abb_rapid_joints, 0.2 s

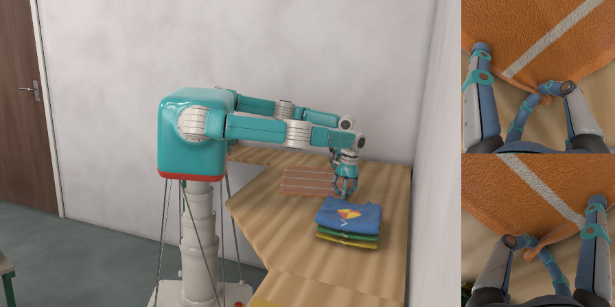R joints 88 17 -85 44 99 -81 56, 573 -79 12, -8 1 -100, 97 -24 -8, 1, tips 0 -9 119, 86 0 117, 0 5 116, -84 0 117. L joints 80 25 -68 33 -96 88 -159, 616 224 12, -9 0 -100, -100 2 9, 2, tips 0 10 119, 84 0 118, 0 -5 116, -84 0 118. Torso joints 367. Base. Camera 240 -1456 564, -7 96 -28, 100 7 0
T_ROB_R: MoveAbsJ [87.6,17.2,-85.0,43.6,98.9,-80.6,56.3], vmax, fine, tool0;
T_ROB_R: g_MoveTo 1.3;
T_ROB_R: Set_thumb [0.0,-9.5,119.3];
T_ROB_R: Set_index [86.0,0.0,116.8];
T_ROB_R: Set_middle [0.0,5.2,115.8];
T_ROB_R: Set_ring [-84.4,0.0,117.5];
T_ROB_L: MoveAbsJ [80.0,25.2,-67.8,33.1,-96.3,87.9,-159.0], vmax, fine, tool0;
T_ROB_L: g_MoveTo 1.7;
T_ROB_L: Set_thumb [0.0,9.9,119.3];
T_ROB_L: Set_index [84.1,0.0,117.8];
T_ROB_L: Set_middle [0.0,-5.2,116.1];
T_ROB_L: Set_ring [-83.9,0.0,118.0];
Set_torso [366.6];
Set_base [0.0,0.0,0.0];

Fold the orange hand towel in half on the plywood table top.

T_ROB_R: MoveAbsJ [88.3,17.8,-87.6,45.1,101.2,-79.2,57.0], vmax, fine, tool0;
T_ROB_R: g_MoveTo 0.0;
T_ROB_R: Set_thumb [0.0,7.4,109.5];
T_ROB_R: Set_index [85.7,0.0,117.4];
T_ROB_R: Set_middle [0.0,-13.9,104.0];
T_ROB_R: Set_ring [-79.4,0.0,120.5];
T_ROB_L: MoveAbsJ [79.5,26.0,-67.9,35.2,-96.3,87.9,-157.8], vmax, fine, tool0;
T_ROB_L: g_MoveTo 0.0;
T_ROB_L: Set_thumb [0.0,-6.1,110.3];
T_ROB_L: Set_index [79.6,0.0,119.7];
T_ROB_L: Set_middle [0.0,12.8,105.1];
T_ROB_L: Set_ring [-81.0,0.0,120.3];
Set_torso [367.7];
